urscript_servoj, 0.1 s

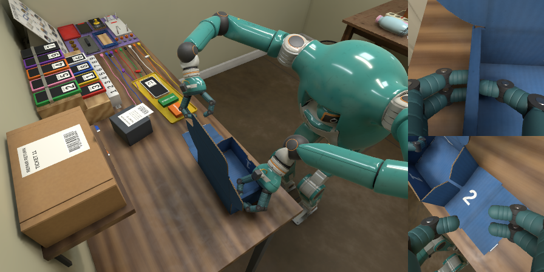R joints 111 88 -69 99 125 -61 84, 575 -198 95, 20 61 -77, 65 -67 -36, 32, tips 0 -28 129, 12 22 130, -12 22 130. L joints 129 66 -98 118 -132 67 1, 629 130 28, 73 -1 -68, -6 -100 -4, 5, tips 0 10 129, 12 -12 130, -12 -12 130. Torso joints 316. Base. Camera 905 373 739, -35 -57 -75, -84 54 -2
servoj([1.9371, 1.5344, -1.2025, 1.7231, 2.1803, -1.0656, 1.4733]) # right
rq_move(189) # right
set_thumb([0.000, -0.028, 0.129]) # right
set_index([0.012, 0.022, 0.130]) # right
set_middle([-0.012, 0.022, 0.130]) # right
servoj([2.2589, 1.1516, -1.7107, 2.0551, -2.3081, 1.1732, 0.0135]) # left
rq_move(246) # left
set_thumb([0.000, 0.010, 0.129]) # left
set_index([0.012, -0.012, 0.130]) # left
set_middle([-0.012, -0.012, 0.130]) # left
set_torso([0.316])
set_base([0.000, 0.000, 0.0000])

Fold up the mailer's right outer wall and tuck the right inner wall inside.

servoj([2.0075, 1.5249, -1.2696, 1.7163, 2.1379, -1.0980, 1.6072]) # right
rq_move(201) # right
set_thumb([0.000, -0.022, 0.129]) # right
set_index([0.012, 0.022, 0.131]) # right
set_middle([-0.012, 0.022, 0.131]) # right
servoj([2.2383, 1.1462, -1.7217, 2.0670, -2.3706, 1.1804, 0.0500]) # left
rq_move(255) # left
set_thumb([0.000, 0.003, 0.125]) # left
set_index([0.012, -0.004, 0.126]) # left
set_middle([-0.012, -0.005, 0.126]) # left
